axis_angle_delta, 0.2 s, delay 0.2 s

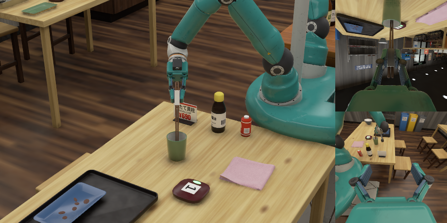R 435 -74 366, 1 95 -31, 99 2 11, 96. L 279 521 191, -44 75 -49, -86 -51 0, 16. Camera -594 1935 1020, 48 -74 -47, -85 -53 -2

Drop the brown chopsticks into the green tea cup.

left position: -0.2 0.4 -2.3; rotation: -0.60 -0.59 -0.54 0.2; gripper: 1.4
